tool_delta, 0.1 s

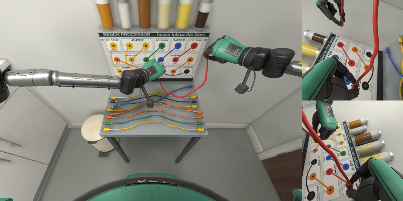R 236 312 459, -9 67 73, -83 -46 32, 2, tips 12 35 125, 16 57 126, 7 45 63, -10 43 56, -22 42 51. L 27 414 457, 4 76 65, -82 40 -41, 2, tips 13 -34 125, 16 -57 126, 7 -45 64, -10 -43 56, -22 -42 51. Base. Head 0 50. Camera 579, 0 80 60, 100 0 0

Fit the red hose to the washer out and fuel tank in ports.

R494508498487505494498t504520493i503483493m500500499r500500500l501500499 L522461503517504508498t502487496i502512496m500500500r500500500l501501500 B500500500
